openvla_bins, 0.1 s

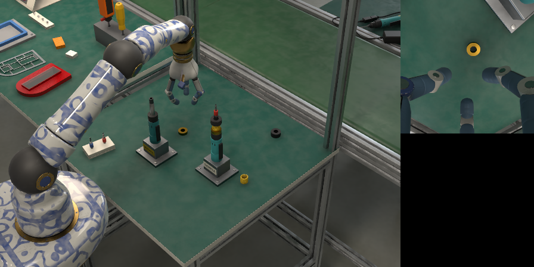R -46 -112 1976, 3 75 66, -84 -34 42, 44, tips 0 -30 147, 26 15 147, -26 15 147. Base. Camera 2097, -3 -75 -66

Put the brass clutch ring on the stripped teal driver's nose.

128 134 133 128 128 128 79 128 128 128 128 128 128 128 128 128 128 128 128
